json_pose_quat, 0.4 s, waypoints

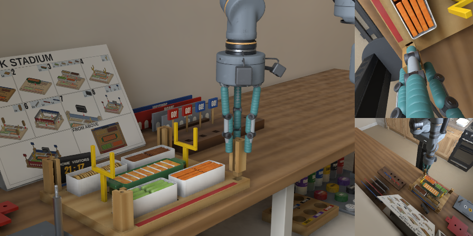R 334 279 99, 0 0 -100, 97 25 0, 30. Base. Camera -335 1132 456, 68 -68 -27, -71 -71 0
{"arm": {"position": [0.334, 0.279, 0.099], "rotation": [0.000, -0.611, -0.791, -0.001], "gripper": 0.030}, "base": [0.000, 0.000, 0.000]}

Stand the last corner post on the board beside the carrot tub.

{"arm": {"position": [0.333, 0.280, 0.089], "rotation": [-0.001, -0.611, -0.792, -0.003], "gripper": 0.025}}
